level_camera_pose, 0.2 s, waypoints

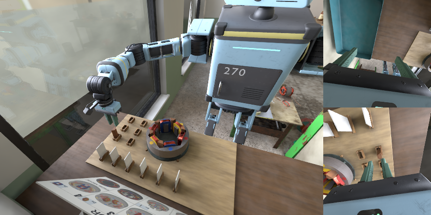R -257 491 512, 1 100 0, -93 0 38, 24. L 556 246 102, 0 100 0, -92 0 39, 110. Base. Camera 1474, -3 63 78, 100 5 0
R436623378501600500407500538024 L639561275500600500408500539110 B500500500

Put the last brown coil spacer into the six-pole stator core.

R434627378500600501408500540024
